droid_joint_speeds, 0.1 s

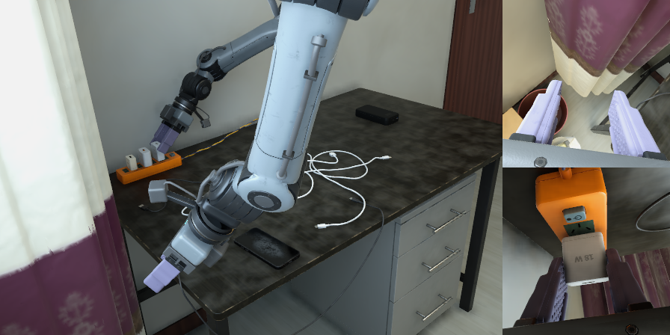R joints 27 23 -32 50 -41 -6 15, 602 -193 822, 47 53 -71, -74 67 1, 41. L joints -4 87 -70 114 28 -22 -106, 318 441 906, 67 -4 -74, -6 -100 0, 50. Torso joints 572. Base. Camera 19 992 1380, 23 -86 -45, -97 -22 -7

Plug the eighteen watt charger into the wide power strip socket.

[0.03, -0.02, -0.04, -0.07, 0.00, -0.02, -0.03, 0.67, 0.00, 0.00, 0.00, 0.00, -0.01, 0.00, 0.00, 0.46, -0.001, 0.000, 0.000, 0.00]
